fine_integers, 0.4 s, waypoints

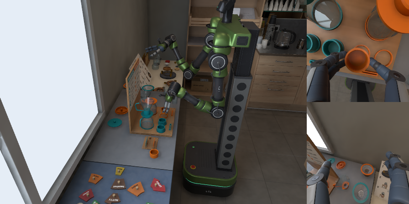R 597 -220 397, 85 40 -34, 42 -91 0, 126, tips 0 -75 146, 12 74 147, -12 74 147. L 412 162 92, 26 5 -96, 13 -99 -1, 48, tips 0 32 145, 12 -33 147, -12 -33 147. Base. Camera 248 1663 1075, 14 -84 -52, -99 -16 -1
59682,-21973,39702,-23323,-5138,-16341,12610,0,-7489,14557,1152,7365,14673,-1151,7365,14673,41212,16210,9166,-30779,-1988,-4114,4796,0,3233,14518,1151,-3280,14688,-1152,-3266,14675,0,0,0

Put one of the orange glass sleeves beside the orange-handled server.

59664,-21908,39724,-23314,-5134,-16338,12610,0,-7483,14560,1152,7360,14675,-1151,7360,14675,41859,14968,6520,-30951,-1456,-4204,3342,0,1898,14242,1151,-2110,14492,-1152,-2187,14480,46,10,3
